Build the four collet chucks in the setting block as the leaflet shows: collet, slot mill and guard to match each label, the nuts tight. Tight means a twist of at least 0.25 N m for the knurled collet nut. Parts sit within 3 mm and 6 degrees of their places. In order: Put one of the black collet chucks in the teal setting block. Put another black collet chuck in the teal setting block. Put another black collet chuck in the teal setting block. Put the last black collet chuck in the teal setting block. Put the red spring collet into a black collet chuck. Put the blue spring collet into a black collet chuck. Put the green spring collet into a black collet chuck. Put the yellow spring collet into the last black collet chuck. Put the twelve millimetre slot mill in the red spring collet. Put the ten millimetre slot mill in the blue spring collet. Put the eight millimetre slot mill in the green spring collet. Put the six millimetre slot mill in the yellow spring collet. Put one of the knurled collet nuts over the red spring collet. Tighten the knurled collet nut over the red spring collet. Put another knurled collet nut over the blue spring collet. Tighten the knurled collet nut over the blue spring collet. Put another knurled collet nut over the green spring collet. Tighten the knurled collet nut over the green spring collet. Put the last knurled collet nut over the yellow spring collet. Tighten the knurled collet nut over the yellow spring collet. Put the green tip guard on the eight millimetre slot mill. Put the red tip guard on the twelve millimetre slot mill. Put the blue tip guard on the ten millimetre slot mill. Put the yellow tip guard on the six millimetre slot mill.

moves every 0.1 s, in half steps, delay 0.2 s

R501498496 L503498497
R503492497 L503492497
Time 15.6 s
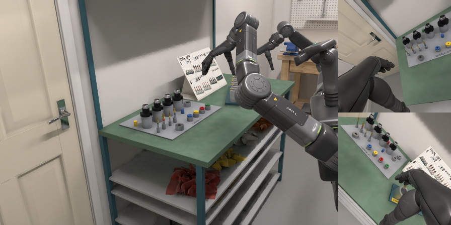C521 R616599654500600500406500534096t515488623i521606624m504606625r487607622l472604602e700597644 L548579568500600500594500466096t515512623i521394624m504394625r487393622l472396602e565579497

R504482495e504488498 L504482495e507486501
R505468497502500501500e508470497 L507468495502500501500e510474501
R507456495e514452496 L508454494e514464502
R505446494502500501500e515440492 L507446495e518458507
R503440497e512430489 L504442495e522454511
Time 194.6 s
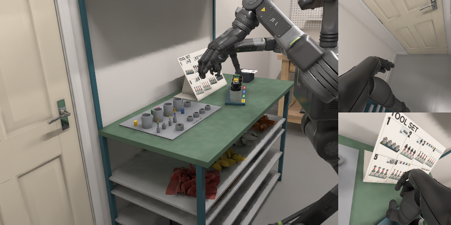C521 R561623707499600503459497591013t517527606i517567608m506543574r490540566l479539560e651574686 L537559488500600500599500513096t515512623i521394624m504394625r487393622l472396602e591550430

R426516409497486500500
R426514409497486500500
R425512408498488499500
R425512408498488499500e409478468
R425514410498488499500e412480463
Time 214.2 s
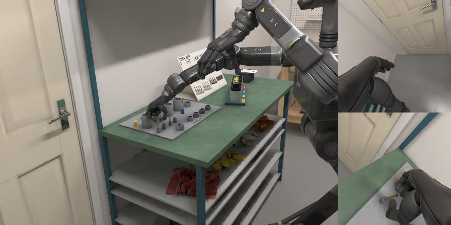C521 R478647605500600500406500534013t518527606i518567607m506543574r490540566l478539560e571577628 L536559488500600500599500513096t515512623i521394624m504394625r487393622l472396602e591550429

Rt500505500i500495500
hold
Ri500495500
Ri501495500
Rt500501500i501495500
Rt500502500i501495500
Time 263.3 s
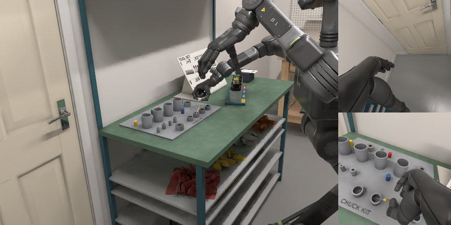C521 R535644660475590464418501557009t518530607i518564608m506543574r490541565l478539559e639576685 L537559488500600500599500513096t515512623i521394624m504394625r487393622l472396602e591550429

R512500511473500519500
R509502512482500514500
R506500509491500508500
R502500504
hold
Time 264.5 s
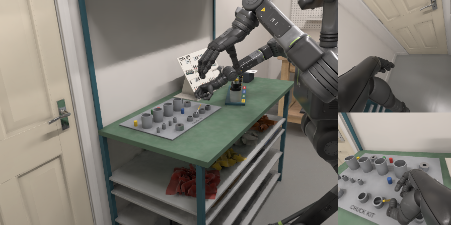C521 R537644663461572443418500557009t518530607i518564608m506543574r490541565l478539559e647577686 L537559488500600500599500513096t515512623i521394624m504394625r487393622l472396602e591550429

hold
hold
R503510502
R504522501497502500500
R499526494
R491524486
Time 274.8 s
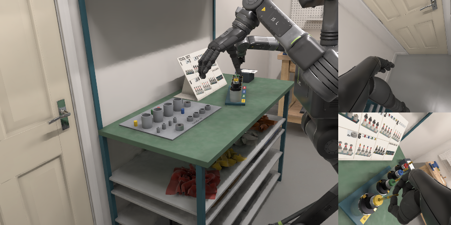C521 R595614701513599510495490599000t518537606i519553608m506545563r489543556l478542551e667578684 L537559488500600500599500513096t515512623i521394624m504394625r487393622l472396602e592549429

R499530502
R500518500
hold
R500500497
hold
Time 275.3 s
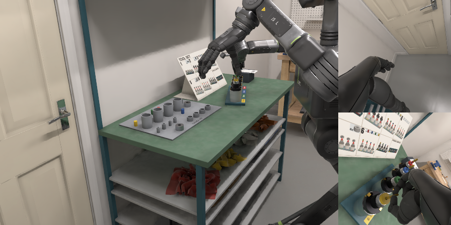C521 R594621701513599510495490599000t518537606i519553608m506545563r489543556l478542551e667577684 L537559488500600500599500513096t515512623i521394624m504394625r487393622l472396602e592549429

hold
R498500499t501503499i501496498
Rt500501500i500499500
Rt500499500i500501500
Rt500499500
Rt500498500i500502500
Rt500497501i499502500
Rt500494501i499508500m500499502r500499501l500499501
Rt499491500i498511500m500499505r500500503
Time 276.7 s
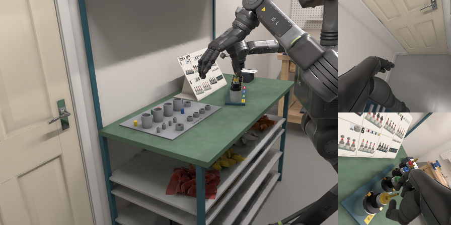C521 R594621701513599510495490599013t518527606i517566608m506544570r490541561l478540555e667577684 L537559488500600500599500513096t515512623i521394624m504394625r487393622l472396602e592549429

R498442499r500500502
R500436497
R498450499
R498470499
R500486500
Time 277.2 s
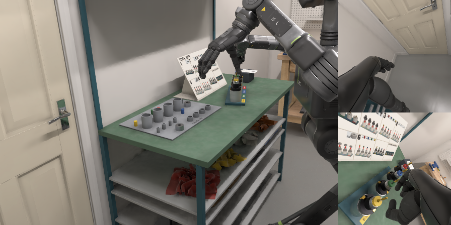C521 R594610701513599510495490599013t518527606i517567608m506543574r490540566l479539560e666577684 L537559488500600500599500513096t515512623i521394624m504394625r487393622l472396602e592549429

hold
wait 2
Rt499500500
Rt500497505i500504506m500500505
Rt500487514i500516515m499505523
Rt499473517i502529516m498528544
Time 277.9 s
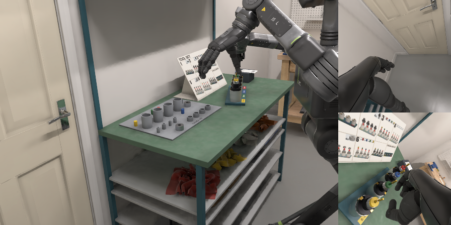C521 R594607701513599510495490599013t518527606i517567608m506543574r490540566l479539560e666577684 L537559488500600500599500513096t515512623i521394624m504394625r487393622l472396602e592549429

Rt498467511i503529509m499552543
Rt499475503i506520501m500554525
Rt499488499i505509498m502536506
Rt499495499m502516500
Ri501502500
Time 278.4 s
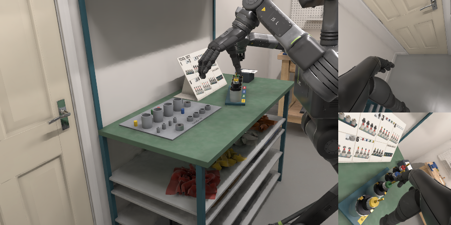C521 R595607701513599510495490599094t516491624i521603625m505597626r490540566l479539560e666577684 L537559488500600500599500513096t515512623i521394624m504394625r487393622l472396602e592549429

hold
hold
hold
R480506500500498500500t500507501i500494501m500498500
R457516500499494502500t500513501i500488501m500492500
R428530503499490502500t500515501i500486501m500488500
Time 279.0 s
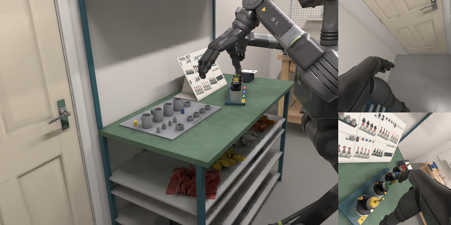C521 R595607701513599510495490599096t515488623i523606624m507606625r490540566l479539560e666577684 L537559488500600500599500513096t515512623i521394624m504394625r487393622l472396602e592549429

R409540504498484503500t500513500i500488500m500488500
R395546506496480505500t500506500i500496500m500488500
R392546506496476505500t500504500i500496500m500495500
R392546506496474505500i500497500m500495500
R392546506495472506500t500505500i500499500m500499500e430484497 Le500500500
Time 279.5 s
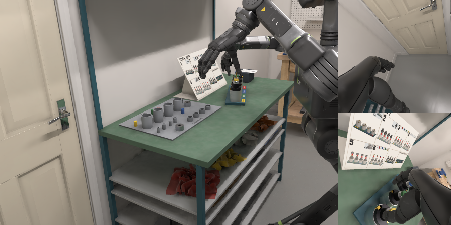C521 R577615702511599509485492599069t515506624i523588626m507591625r490540566l479539560e654573686 L537559488500600500599500513096t515512623i521394624m504394625r487393622l472396602e592549429

R391546505495470506500t500509500i500498500m500497500r500500498l500500498
R390544507495470506500t500501500i500499500m500499500r500499500l500501500
R392548506494470505500t500497500m500498500r500500501l500500501
R391546508492470507500m500499500r500500501l500500501
R392544506494472505500
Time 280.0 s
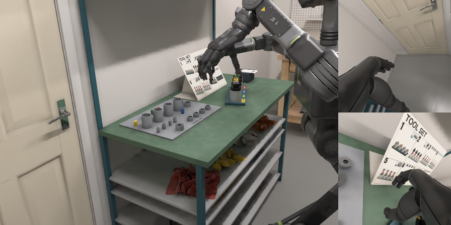C521 R549627704506600507462496592058t515513624i523586626m506586625r490540565l479539559e635570685 L537559488500600500599500513096t515512623i521394624m504394625r487393622l472396602e592549429

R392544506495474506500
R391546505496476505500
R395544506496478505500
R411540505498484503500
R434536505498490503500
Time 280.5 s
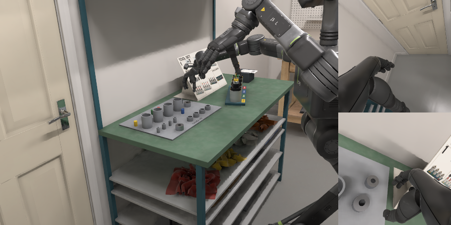C521 R522640706502600502442500581062t515509624i523585626m506585626r490540566l478539560e613573677 L537559488500600500599500513096t515512623i521394624m504394625r487393622l472396602e592549429

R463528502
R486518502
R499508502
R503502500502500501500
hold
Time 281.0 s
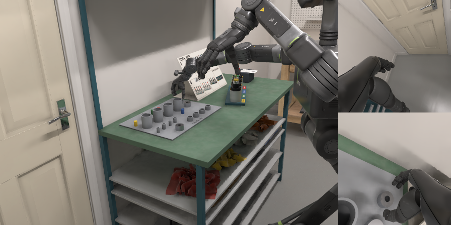C521 R507649707501600499435501576062t515509624i523585626m506585626r490540566l478539560e597581666 L536559488500600500599500513096t515512623i521394624m504394625r487393622l472396602e592549429

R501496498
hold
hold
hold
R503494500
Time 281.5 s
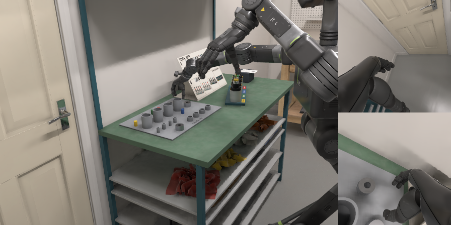C521 R507649707500600500435500576062t515509624i523585626m506585626r490540566l478539560e597581666 L536559488500600500599500513096t515512623i521394624m504394625r487393622l472396602e592549429

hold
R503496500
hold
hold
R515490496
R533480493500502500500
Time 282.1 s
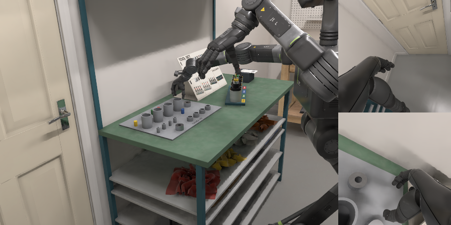C521 R507649707500600500435500576062t515509624i523585626m506585626r490540566l478539560e597581666 L536559488500600500599500513096t515512623i521394624m504394625r487393622l472396602e592549429

R554466491500506500500
R571456486500508500500e573458550
R582450484500510500500
R588448484498510499500
R588448484498512499500
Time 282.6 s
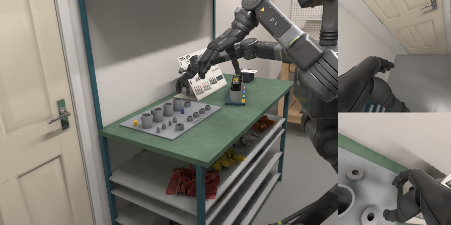C521 R518642705500600501438499579062t515509624i523585626m506585626r490540566l478539560e613573677 L537559488500600500599500513096t515512623i521394624m504394625r487393622l472396602e592549429

R582448484498510499500
R569456485498508499500
R554468488
R535480494498504499500
R518488496
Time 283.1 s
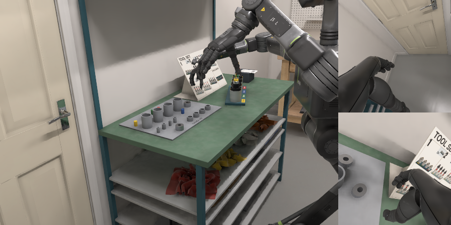C521 R536632702499600500445500583062t515509624i523585626m506585626r490540566l478539560e629570683 L537559488500600500599500513096t515512623i521394624m504394625r487393622l472396602e592549429

R507492498
hold
hold
hold
B500500504
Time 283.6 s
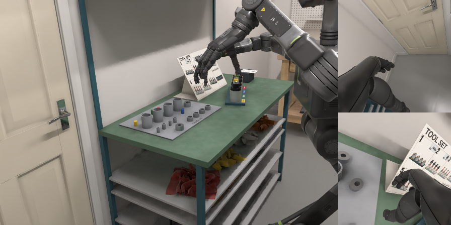C521 R541629701500600500446500584062t515509624i523585626m506585626r490540566l478539560e634570684 L537559488500600500599500513096t515512623i521394624m504394625r487393622l472396602e592549429

B501502516
B503504533
B505506549
B505507561
B506508566
B506508566
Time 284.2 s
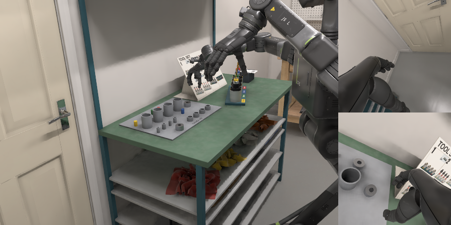C521 R524629687500600499437501578062t515509624i523585626m506585626r490540566l478539560e614570679 L543559475500600500597500524096t515512623i521394624m504394625r487393622l472396602e607549421

B505507562
B504506553
B503504538
B502502521
hold
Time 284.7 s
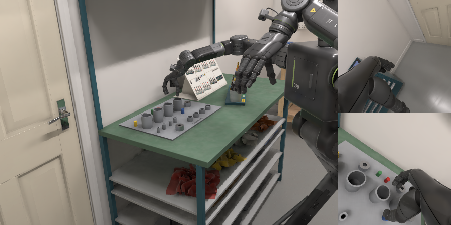C521 R495629655500600500423501563062t515509624i523585626m506585626r490540566l478539560e588570668 L557559451500600500590500543096t515512623i521394624m504394625r487393622l472396602e628549413

hold
hold
hold
hold
hold
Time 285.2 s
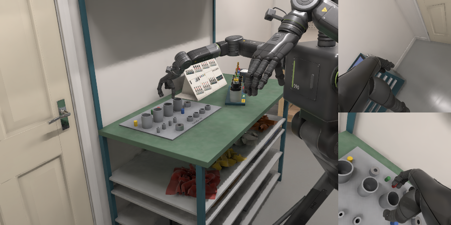C521 R491629649500600499420501561062t515509624i523585626m506585626r490540566l478539560e583570666 L560559448500600500589500546096t515512623i521394624m504394625r487393622l472396602e632549412

E492499
E470496
E442493
E424491
E429491
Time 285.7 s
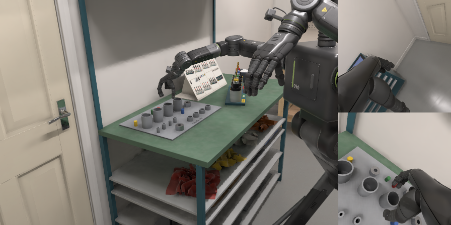C521 R491629649500600499420500561062t515509624i523585626m506585626r490540566l478539560e583570666 L560559448500600500589500546096t515512623i521394624m504394625r487393622l472396602e632549412

E452494
hold
hold
hold
hold
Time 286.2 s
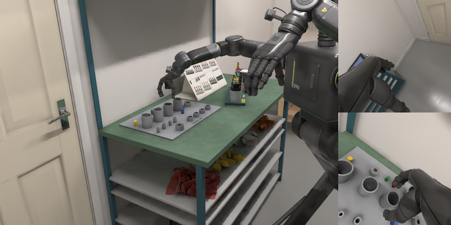C521 R491629649500600499420500561062t515509624i523585626m506585626r490540566l478539560e583570666 L560559448500600500589500546096t515512623i521394624m504394625r487393622l472396602e632549412

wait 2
R501502516500504500500e503512502 Le496508502
R501506536500508500500
R501514561500516500500
R499514577502522501500
R500522590502530501500
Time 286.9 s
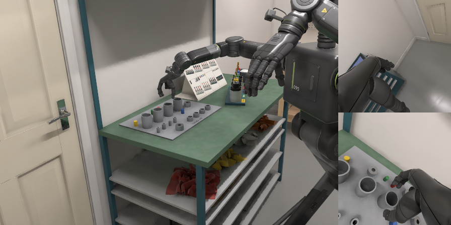C521 R491630654500600499423501563062t515509624i523585626m506585626r490540566l478539560e584572666 L560559448500600500589500546096t515512623i521394624m504394625r487393622l472396602e631550412

R499522597500536500500
R498522602500540500500
R498522599502538501500
R498532592502534501500
R500542580503530500500
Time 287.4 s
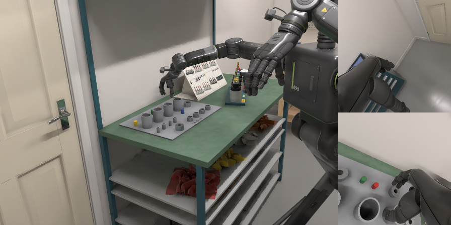C521 R490635675500600499441501581062t515509624i523585626m506585626r490540566l478539560e583574666 L560559448500600500589500546096t515512623i521394624m504394625r487393622l472396602e631550412

R500546553503522500500
R501544526502512501500
R501532508
R502518501502502501500
R501506498
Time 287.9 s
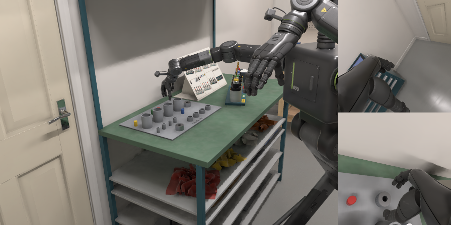C521 R490647692500600500461500592062t515509624i523585626m506585626r490540566l478539560e576578661 L560559448500600500589500546096t515512623i521394624m504394625r487393622l472396602e632550412

hold
hold
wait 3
R501496496
hold
hold
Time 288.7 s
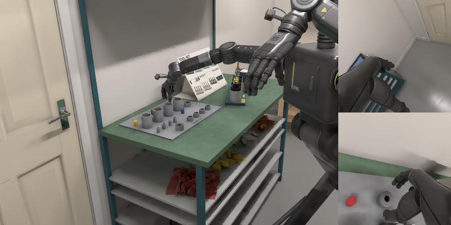C521 R489649693500600500461500592062t515509624i523585626m506585626r490540566l478539560e575578661 L560559448500600500589500546096t515512623i521394624m504394625r487393622l472396602e632550412

hold
R500506497
R500514497
R500520497
R500522497498500499500
R501526498
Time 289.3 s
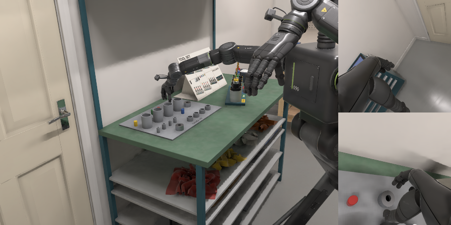C521 R489650692500600500461500592062t515509624i523585626m506585626r490540566l478539560e575579660 L560559448500600500589500546096t515512623i521394624m504394625r487393622l472396602e631550412

R501526498
R501520498
R501510498
hold
R501498498
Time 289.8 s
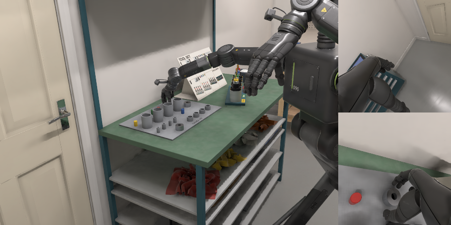C521 R489657692500600499461501592062t515509624i523585626m506585626r490540566l478539560e573582658 L560559448500600500589500546096t515512623i521394624m504394625r487393622l472396602e631550412

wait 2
Rt500505500i500496500m500495500
hold
Rt500505500i500496500m500495500
Rt500504500i500495500m500495500
Rt500504500i501495500m500495500
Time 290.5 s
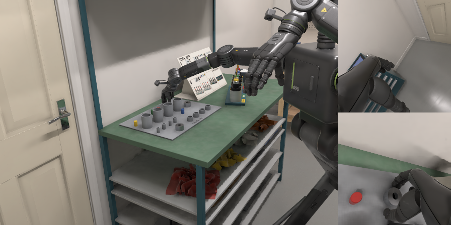C521 R489658692500600500461501592055t515512624i523582626m506582626r490540566l478539560e573582658 L560559448500600500589500546096t515512623i521394624m504394625r487393622l472396602e632550412

Rt500504500i501495500m500495500
Rt500504500i500495500m500495500
Rt499504500i500494500m500494500
Rt499504500i500494500m500494500
Rt500504500i500494500m500500499
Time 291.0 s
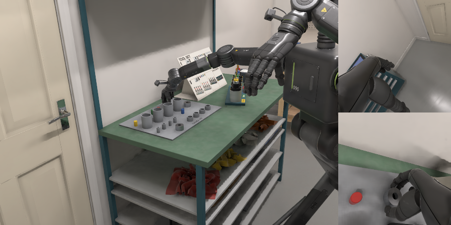C521 R489658692500600500461501592042t516518624i524575626m506574626r490540566l478539560e573582658 L560559448500600500589500546096t515512623i521394624m504394625r487393622l472396602e632550412

Rt500501500i500499500m500498499
Rt500506499i499497499m500496499r500500499
Rt501510498i499495499m500493499r500500497l501500497
Rt501510498i499495499
Rt501511498i499494499m500493498r500500497
Rr500500497l501500497
R501494498t500510498
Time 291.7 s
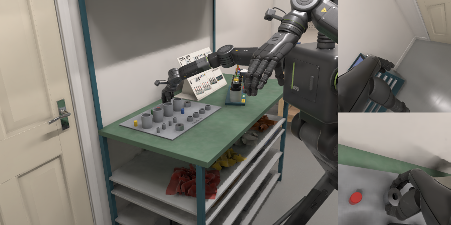C521 R489658692500600500461501592035t515520624i524570626m507571626r490540564l479539557e573582658 L560559448500600500589500546096t515512623i521394624m504394625r487393622l472396602e631550412

R501486498r500500497
R501474498i500495499r500501497l500500498
R501462498
R503460500
R501468498t501513498i499495499r500501498l500501498
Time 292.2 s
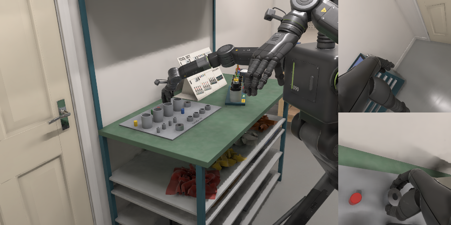C521 R489656692500600500461501592035t515520624i524570626m507571626r490540560l479539554e573581659 L560559448500600500589500546096t515512623i521394624m504394625r487393622l472396602e631550412

R503482500t501514498i499494499m499493498e502486501
Rt501516497i499493498m499492497
Rt501515497r499501499l500501499
Rm500492498
Rr500501499
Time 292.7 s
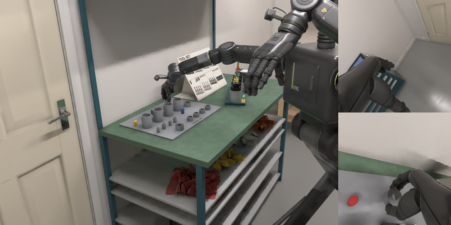C521 R489650692500600500461500592035t515521624i524570626m506571625r490541557l479540552e574578660 L560559448500600500589500546096t515512623i521394624m504394625r487393622l472396602e632550412

R502492497
R504474495
R506452495500498500500
R517426488500494500500
R528408479500490500500
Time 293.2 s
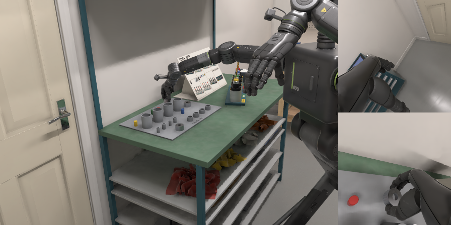C521 R489649692501600500461501592035t515520624i524570625m506571626r490542556l478541551e575578660 L560559448500600500589500546096t515512623i521394624m504394625r487393622l472396602e632550412

R542398471500488500500
R549396465500486500500
R556398459500486500500
R557400458500486500500
R557402458500486500500
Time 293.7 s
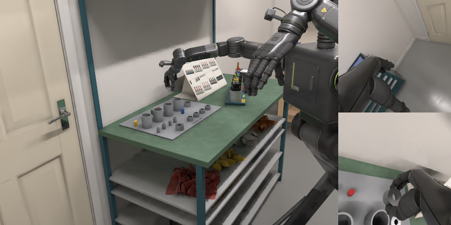C521 R498625686500600500453500588035t515520624i524569625m506571626r490542556l478541551e591572670 L560559448500600500589500546096t515512623i521394624m504394625r487393622l472396602e632550412

R554406458498486499500
R548418463498490499500
R539434469500492497500
R526456479
R514474488
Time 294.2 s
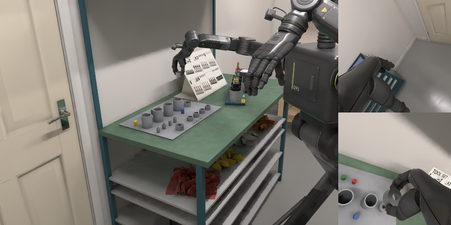C521 R510605677499600500444500583035t515520624i524569625m506571626r490542556l478541551e600573674 L560559448500600500589500546096t515512623i521394624m504394625r487393622l472396602e631550412

R505488494
R501494496
hold
hold
hold
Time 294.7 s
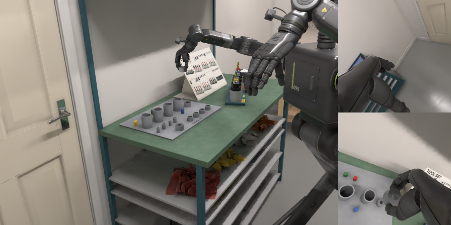C521 R513599675500600500443500582035t515520624i524569625m506571626r490542556l478541551e601573674 L560559448500600500589500546096t515512623i521394624m504394625r487393622l472396602e631550412

B499499499
B494494494
B483484484
B471474473
B463467465
B459464461
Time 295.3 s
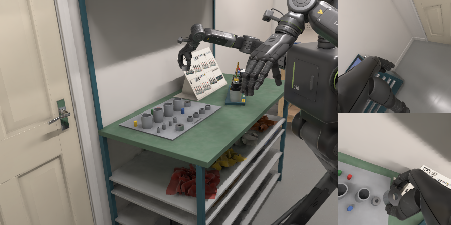C521 R520599682501600501445500584035t515520624i524569625m506571626r490542556l478541551e606573679 L559560454501600501590499544096t515512623i521394624m504394625r487393622l472396602e631550416

B461465463
B467470469
B477479478
B489490489
B494492492
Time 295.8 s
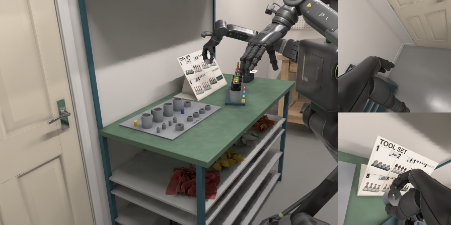C521 R557599721500600499457501590035t515520624i524569625m506571626r490542556l478541551e640573703 L567558490499600499595501532096t515512623i521394624m504394625r487393622l472396602e631550439

B490485486
B480472475
B472462466
B467456460
B468456461
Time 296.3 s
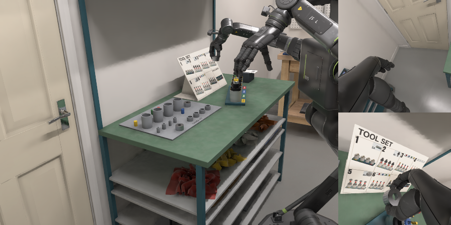C521 R570598733501600501462500593035t515520624i524569625m506570626r490542556l478541551e654573713 L565561501501600501597499526096t515512623i521394624m504394625r487393622l472396602e630550450

B472462466
B480473475
B489486486
hold
hold
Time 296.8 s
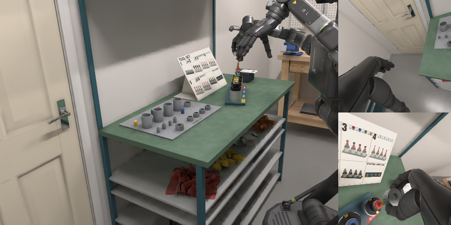C521 R608599766500600499474501597035t515520624i524569625m506571626r490542556l478541551e688573734 L576558537499600499599501514096t515512623i521394624m504394625r487393622l472396602e630550476

R497500501500500500500
R504502508
hold
hold
hold
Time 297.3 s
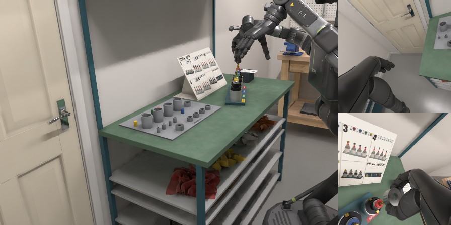C521 R607599765500600500474500597035t515520624i524569625m506571626r490542556l478541551e689573735 L574559536500600500599500514096t515512623i521394624m504394625r487393622l472396602e629550478

hold
R497496495 L497500495
E510500
E535501
E568502
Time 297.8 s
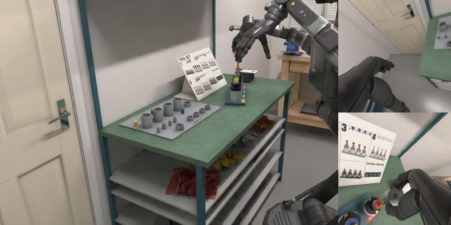C521 R607599765500600500474500597035t515520624i524569625m506571626r490542556l478541551e690573735 L574559536500600500599500514096t515512623i521394624m504394625r487393622l472396602e629550478

E600503
E619504
E621504
E605503
E573502
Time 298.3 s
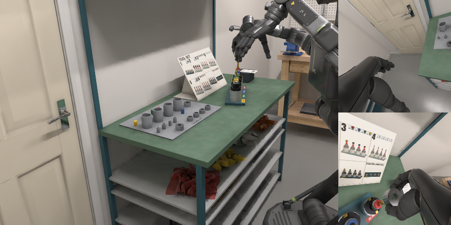C521 R607599765500600500474500597035t515520624i524569625m506571626r490542556l478541551e690573735 L574559537500600500599500514096t515512623i521394624m504394625r487393622l472396602e629550478

L500500497
hold
hold
hold
hold
